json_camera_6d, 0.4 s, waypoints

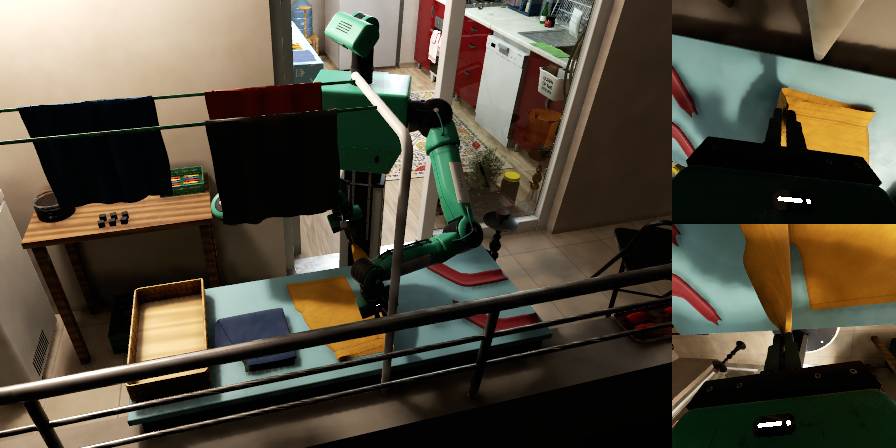R 57 54 1732, 26 74 62, -94 35 -3, 5. L 143 298 1509, 27 78 56, -93 36 -5, 8. Base. Camera 2013, 1 -82 -58
{"right": {"position": [0.057, 0.054, 1.732], "rotation": [0.242, 0.570, -0.785, -0.936, 0.350, -0.034], "gripper": 0.005}, "left": {"position": [0.143, 0.298, 1.509], "rotation": [0.241, 0.508, -0.827, -0.931, 0.361, -0.050], "gripper": 0.008}, "base": [0.000, 0.000, 0.000]}

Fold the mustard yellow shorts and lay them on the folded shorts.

{"right": {"position": [0.010, 0.064, 1.726], "rotation": [0.241, 0.577, -0.780, -0.925, 0.379, -0.006], "gripper": 0.000}, "left": {"position": [0.117, 0.303, 1.505], "rotation": [0.239, 0.495, -0.835, -0.919, 0.393, -0.030], "gripper": 0.006}, "base": [0.000, 0.000, 0.000]}
